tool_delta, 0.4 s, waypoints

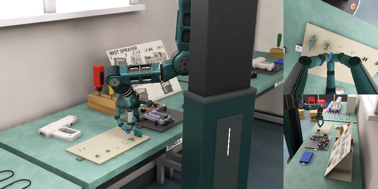R -58 610 1466, -4 100 1, -74 -2 -67, 4, tips 0 -12 152, 8 4 151, -8 5 150. Base. Camera 674, 0 30 95, 100 0 0

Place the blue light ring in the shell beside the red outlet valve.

R458418466502503488496t500509496i495495497m505495497 B500500500
